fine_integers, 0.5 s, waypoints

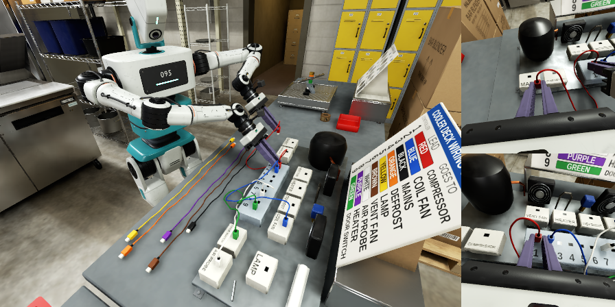R 584 172 75, 69 20 -70, 28 -96 0, 18. L 463 333 130, 67 20 -71, 29 -96 0, 15. Base. Camera 971 -449 599, -60 58 -55, 71 71 -3
58369,17219,7482,-27707,-3937,-11661,1774,46256,33271,13024,-27765,-4073,-11386,1471,0,0,0

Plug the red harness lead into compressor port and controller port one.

50806,13853,15041,-27697,-3903,-11698,1770,47937,31716,14475,-27779,-4056,-11388,0,-6,-7,-1
